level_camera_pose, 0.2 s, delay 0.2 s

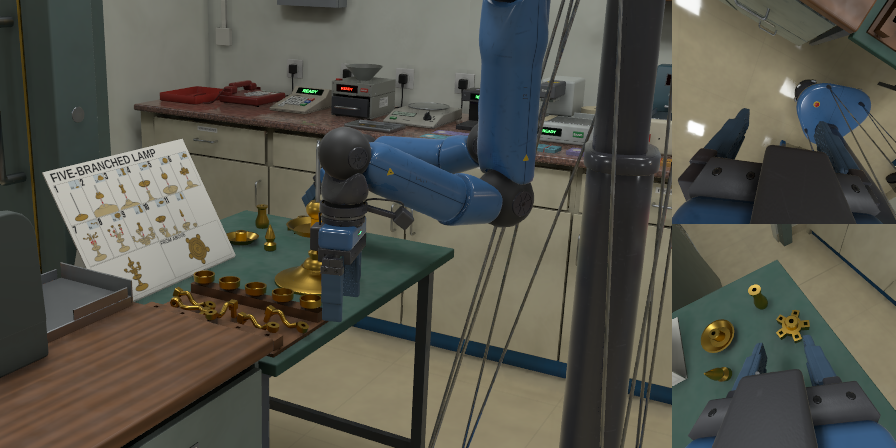R -36 568 2140, -47 67 57, 77 0 63, 54. L 17 487 1245, 0 100 0, 26 0 96, 94. Base. Camera 673, 1 28 96, 100 -2 0
R491642785453567557577500563054 L504622561500600500526500596094 B500500500

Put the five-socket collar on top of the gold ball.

R488647793462566564586500552054
